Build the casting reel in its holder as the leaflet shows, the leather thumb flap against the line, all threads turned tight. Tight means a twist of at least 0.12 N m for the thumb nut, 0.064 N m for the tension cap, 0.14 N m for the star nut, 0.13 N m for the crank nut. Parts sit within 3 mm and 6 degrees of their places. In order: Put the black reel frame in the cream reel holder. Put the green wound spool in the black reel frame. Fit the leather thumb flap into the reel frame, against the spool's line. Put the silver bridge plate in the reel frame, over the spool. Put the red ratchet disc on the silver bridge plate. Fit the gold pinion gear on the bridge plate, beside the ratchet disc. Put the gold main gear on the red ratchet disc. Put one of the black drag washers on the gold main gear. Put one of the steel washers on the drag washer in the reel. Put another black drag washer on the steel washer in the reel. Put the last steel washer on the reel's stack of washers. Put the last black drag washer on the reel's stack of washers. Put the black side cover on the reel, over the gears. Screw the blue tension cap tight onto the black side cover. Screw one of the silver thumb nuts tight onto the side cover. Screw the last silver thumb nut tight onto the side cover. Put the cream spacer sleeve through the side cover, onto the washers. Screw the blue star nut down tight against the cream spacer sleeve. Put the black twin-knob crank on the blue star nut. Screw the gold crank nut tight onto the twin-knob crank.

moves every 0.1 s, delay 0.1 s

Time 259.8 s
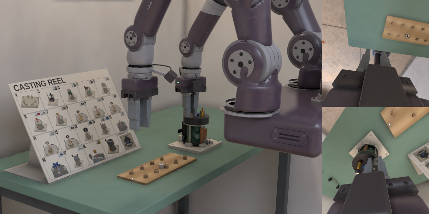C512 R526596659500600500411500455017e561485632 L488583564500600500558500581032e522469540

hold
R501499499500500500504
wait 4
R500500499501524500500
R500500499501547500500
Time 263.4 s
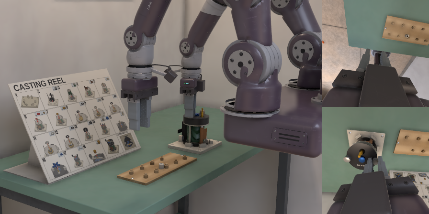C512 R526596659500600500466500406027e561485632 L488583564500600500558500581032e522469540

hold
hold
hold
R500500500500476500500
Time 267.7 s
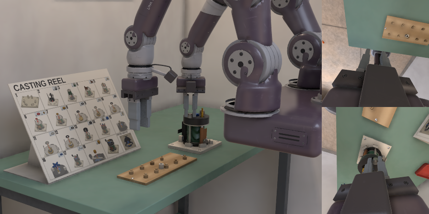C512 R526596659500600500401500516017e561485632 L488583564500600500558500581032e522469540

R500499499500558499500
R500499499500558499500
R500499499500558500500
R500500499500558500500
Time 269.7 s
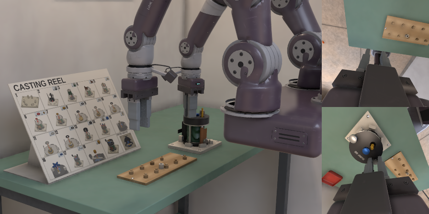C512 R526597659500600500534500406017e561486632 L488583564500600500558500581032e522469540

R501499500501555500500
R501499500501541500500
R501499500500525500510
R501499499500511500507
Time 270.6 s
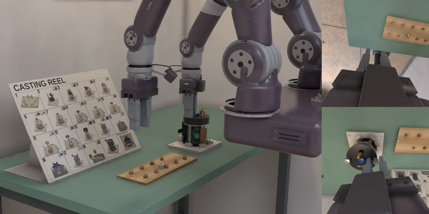C512 R526597659500600500462500407024e561485632 L488583564500600500558500581032e522469540

R501499500500453500500
R500500500500443500500
R500500499500442500500
R501499499500442501500
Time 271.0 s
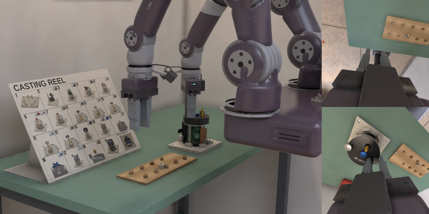C512 R526597659500600500524500403024e561486632 L488583564500600500558500581032e522469540

R501499499499442501500
R501499500499443500500
R501499500500442500500
R501499499500442501500
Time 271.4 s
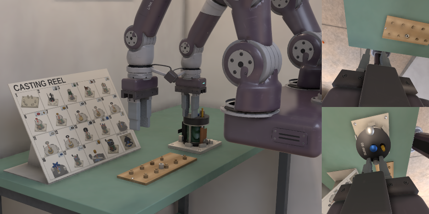C512 R526597659500600500588500453024e561486632 L488583564500600500558500581032e522469540

R501499499500442500500
R501499499500442500500
R500499499499441500500
R501499499499442500500
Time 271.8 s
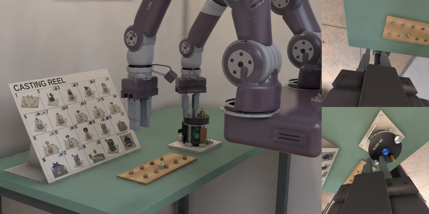C512 R526597659500600500594500535024e561485632 L488583564500600500558500581032e522469540

R501499500500443501500
R501499500500442501500
R501499499500442500500
R501499499500442500500
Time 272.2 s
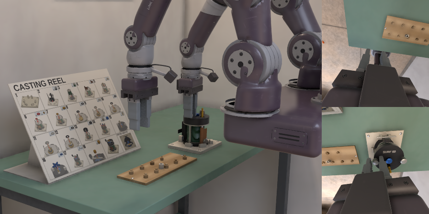C512 R526597659500600500537500593024e561485632 L488583564500600500558500581032e522469540

R500499499500442500500
R500499500500441501500
R501500500500442501500
R501500500500442500500
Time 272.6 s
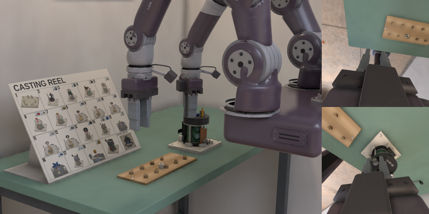C512 R526597659500600500455500589024e561486632 L488583564500600500558500581032e522469540

R501499499500442500500
R501499499500442500500
R501499499500442501500
R501499499500441501500
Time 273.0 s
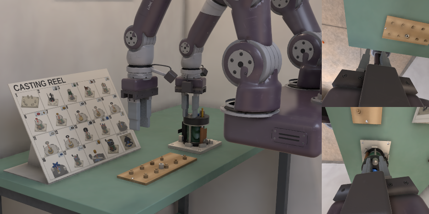C512 R526597659500600500404500527024e561486632 L488583564500600500558500581032e522469540

R501499500500445500500
R501499500500459500500
R500499499500476500487
R500499499500489500500
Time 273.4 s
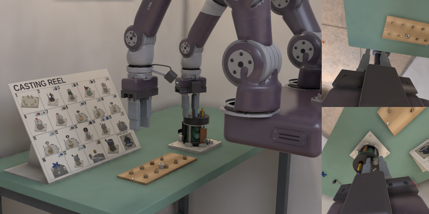C512 R526597659500600500408500460024e561486632 L488583564500600500558500581032e522469540

hold
hold
R501499499500501500493
hold
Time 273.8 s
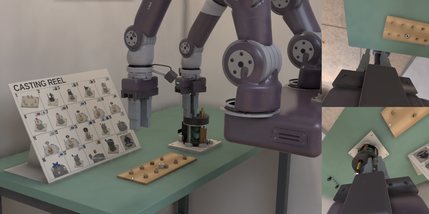C512 R526597659500600500411500454016e561486632 L488583564500600500558500581032e522469540

hold
R501499499500524500500
R501499499500548500500
R500499499500559500500
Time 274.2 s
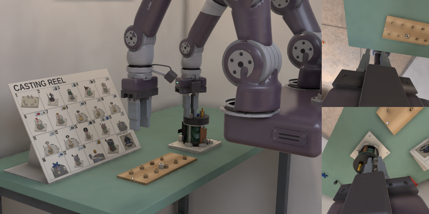C512 R526597659500600500403500476016e561486632 L488583564500600500558500581032e522469540

R500499499500559499500
R500499499500559499500
R500499499500559500500
R501499499500560500500
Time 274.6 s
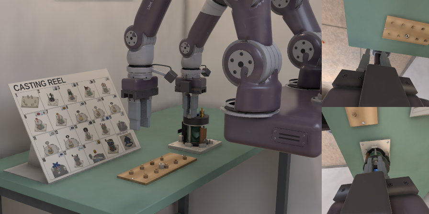C512 R526597659500600500418500557016e561486632 L488583564500600500558500581032e522469540

R500499500500561500500
R500499500500560499500
R500499499500560499500
R500499499500560500500
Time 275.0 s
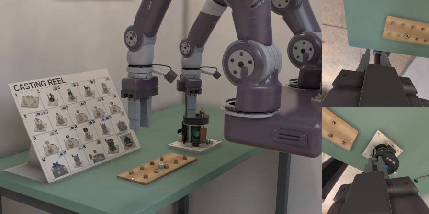C512 R526597659500600500491500600016e561486632 L488583564500600500558500581032e522469540

R500499500500560500500
R500499500500559500500
R500499500501560500500
R500500500501560500500
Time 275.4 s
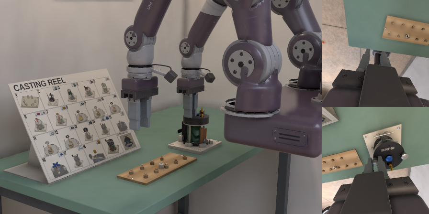C512 R526597659500600500570500572016e561486632 L488583564500600500558500581032e522469540

R500499500500560500500
R501499500500561500500
R501499499500562500500
R501499499500560500500
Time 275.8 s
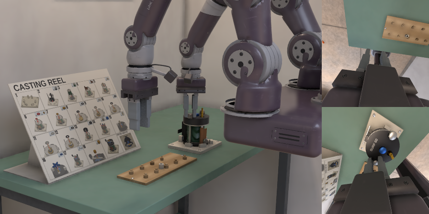C512 R526597660500600500600500493017e561486632 L488583564500600500558500581032e522469540

R500499499501557500500
R500499499501542499500
R500499499500526500500
R500499500500512500500
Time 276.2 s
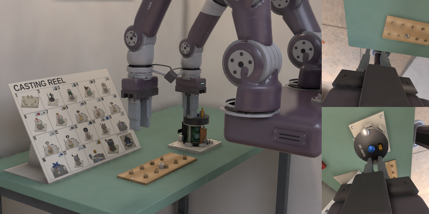C512 R526597659500600500573500431017e561486632 L488583564500600500558500581032e522469540

hold
R500499500500501500500
hold
hold
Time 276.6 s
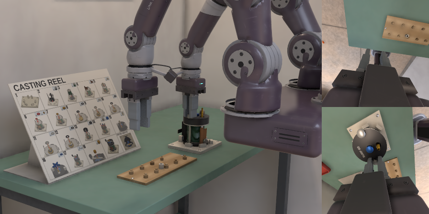C512 R526597659500600500568500426017e561486632 L488583564500600500558500581032e522469540

R501499500500500500510 L498499495
R501498500500500500508 L495499489
R501494499 L491498481
R500488497 L488497475
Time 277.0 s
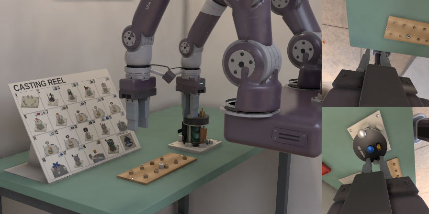C512 R526596660500600500567500426025e561486632 L486583561500600500558500581032e521469539

R496484487501500500503 L488497474
R490484474 L490498477
R484490460 L492498484
R480499451499501500500 L495499490
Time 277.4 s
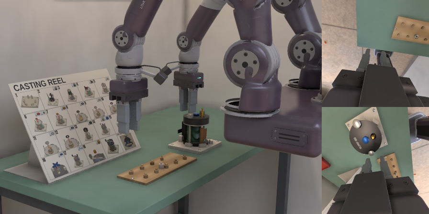C512 R523591652500600501567500426028e562482628 L481582551500600501558499581032e519468534

R479507447499501500500 L498499495
R479511447
R479516447
R480519449500501501500
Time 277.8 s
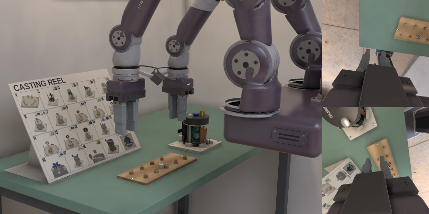C512 R514594631500600501567500425028e556482617 L480582550500600500558500581032e519468533

R480523449
R481524452
R483525457499500500500
R486525464
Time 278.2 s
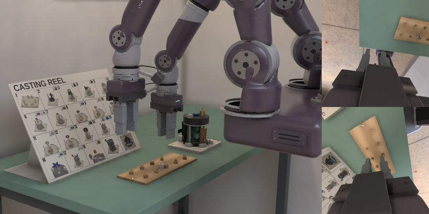C512 R505603611500600501566501425028e547489606 L480582550500600500558500581032e519468533

R490524473
R495522483
R498517492
R500511498
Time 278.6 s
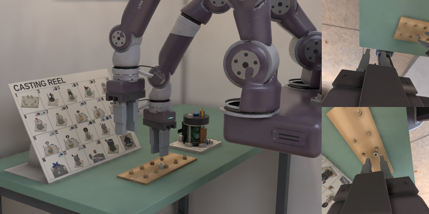C512 R501613601501600501566500425028e541498599 L480582549500600500558500581032e519468533

R501505500
hold
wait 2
R501499500500501500500
L502499501
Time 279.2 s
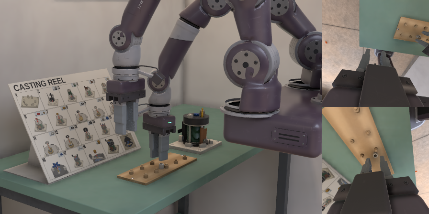C512 R500615600500600500566500425028e540500599 L480582550500600500558500581032e519468533

L502499502
hold
hold
hold
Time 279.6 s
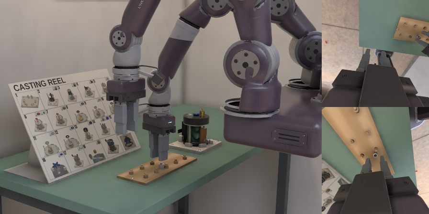C512 R500615600500600500565500424028e540500599 L480582550500600500558500581032e519468534

hold
hold
hold
hold
hold
R502499501
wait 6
R503503501
R504507501
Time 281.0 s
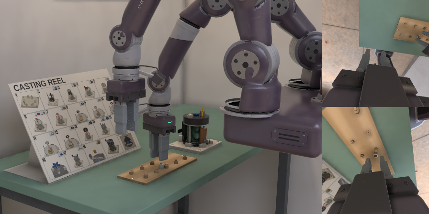C512 R501615601500600500565500424028e540500599 L480582550500600500558500581032e519468534

R504510501
R503512501
R503510501
R501506500
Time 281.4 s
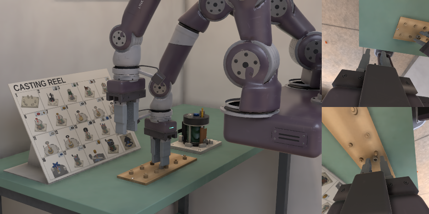C512 R502620601501600500565500424028e539503600 L480582550500600500558500581032e519468534

R501503500
hold
hold
R501499500500500501482
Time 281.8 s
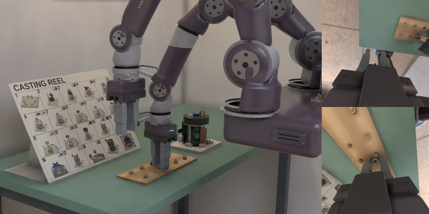C512 R502621601500600500565500424028e538504600 L480582550500600500558500581032e519468534

hold
hold
hold
hold
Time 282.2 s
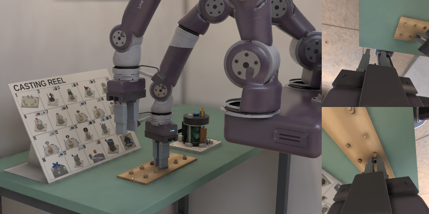C512 R502621600500600500565500424014e538504600 L480582550500600500558500581032e519468534

R500499502500499500496
R500499502500499500504
hold
R500499503501500501500
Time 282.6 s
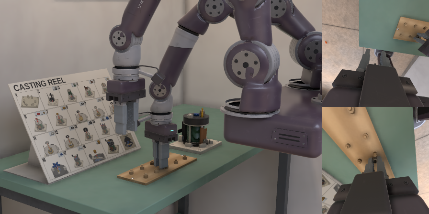C512 R502621600501600499565499424013e538504600 L480582550500600500558500581032e519468534

hold
hold
R500493503
R501487504501498500500
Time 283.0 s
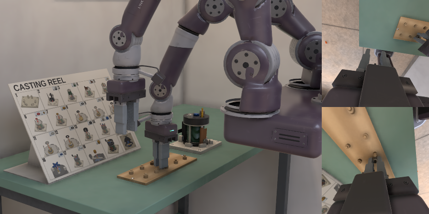C512 R502621600500600499565499424013e538504600 L480582550500600500558500581032e519468534

R504480508500490500500
R509477513500481500500
R516474525500473500500
R522474537500467500500
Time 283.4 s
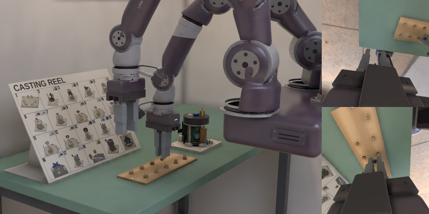C512 R504613605500600500578500438013e541498601 L480582550500600500558500581032e519468534

R526474544500465500500
R528474548500463499500
R528474548500463499500
R527474548500462499500
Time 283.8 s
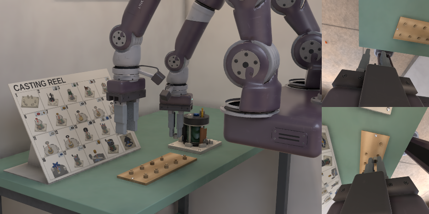C512 R514602623499600500599501485013e550488612 L480582550500600500558500581032e519468534

R528474547500462499500
R528474547501462500500
R528474548501462500500
R527475545501463499500
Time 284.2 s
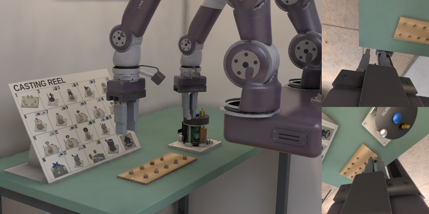C512 R526591643499600500592501538013e561479621 L480582550500600500558500581032e519468534

R524478541500466499500
R520483536500471500500
R516492529501478500500
R513500522501483500500
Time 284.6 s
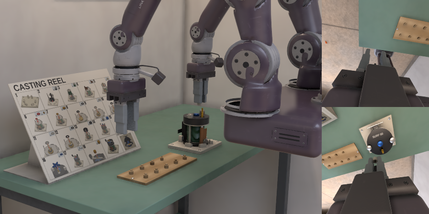C512 R535583659499600499566501575013e570475628 L481582550500600500558500581032e519468534

R507505512501490500500
R503506504
R501504500 L501499499
hold
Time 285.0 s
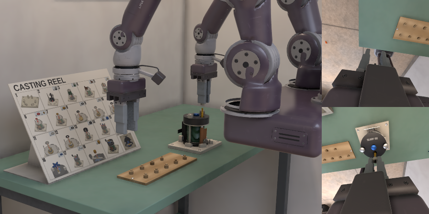C512 R537586664500600500556500583013e571477631 L481582550500600500558500581032e519468534

hold
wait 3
R500500499
hold
hold
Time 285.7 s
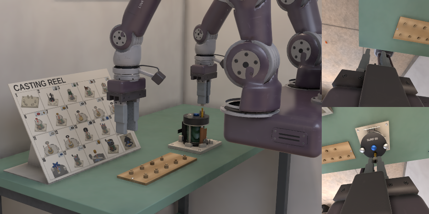C512 R537586664500600500556500583013e571477631 L481582550500600500558500581032e519468534

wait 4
R501503499
R501507499
R501512499
R501515499
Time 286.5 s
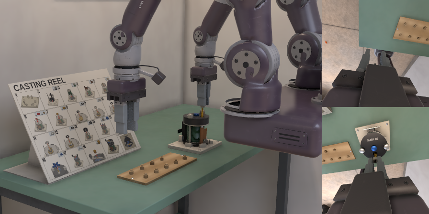C512 R537588664500600500556500583013e570478632 L481582550500600500558500581032e519468534

R500516499
R500513499500500500500
R500511498
R500508498
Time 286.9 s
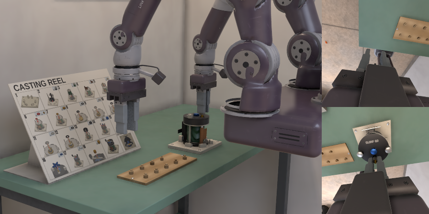C512 R537594664500600500556500583013e568481634 L481582550500600500558500581032e519468534

hold
hold
hold
R500501498
R500502499
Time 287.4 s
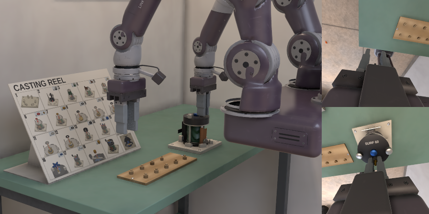C512 R537596664500600500556500583013e567483635 L481582550500600500558500581032e519468534

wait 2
R500499498
hold
R500499498500500500510
R500499498500500500509
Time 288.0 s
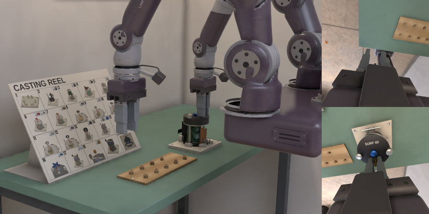C512 R537597664500600500556500583013e567483635 L481582550500600500558500581032e519468534

R501498499
R501493500
R502487500500499500540
R504478502500497500540
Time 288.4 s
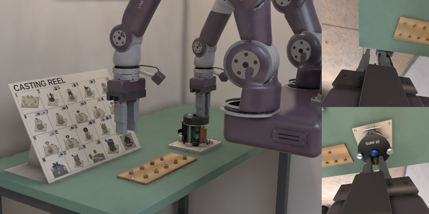C512 R537596663500600500556500583022e567483635 L481582550500600500558500581032e519468534

R509473506500494500521
R522481518499488500500
R535493530499483500500
R543503537500480500500
